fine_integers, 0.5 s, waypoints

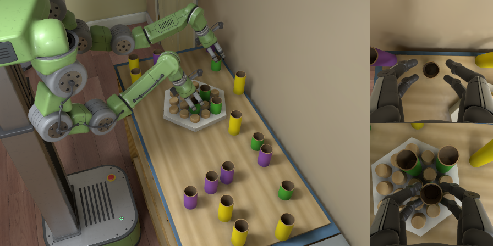R 538 -61 89, 42 4 -91, 12 -99 1, 36, tips 20 -26 147, 18 26 146, -18 26 146, -18 -26 146. L 734 189 103, 47 0 -88, 1 -100 0, 56, tips 19 36 147, 18 -36 147, -18 -36 146, -18 36 146. Base. Camera 146 -1099 1165, 22 64 -74, 95 -32 0
53791,-6135,8945,-30491,-1834,-6715,3594,1952,-2620,14682,1842,2574,14638,-1842,2562,14624,-1842,-2592,14574,73420,18948,10325,-30481,-132,-7547,5592,1878,3612,14678,1842,-3580,14652,-1842,-3594,14629,-1842,3593,14629,0,0,0

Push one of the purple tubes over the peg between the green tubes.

53760,-9597,14249,-30483,-1646,-6822,5633,1852,-3656,14680,1842,3621,14637,-1842,3584,14623,-1842,-3568,14622,73353,18948,10372,-30482,-133,-7552,5671,1877,3577,14678,1842,-3678,14652,-1842,-3580,14628,-1842,3547,14626,-24,17,-1
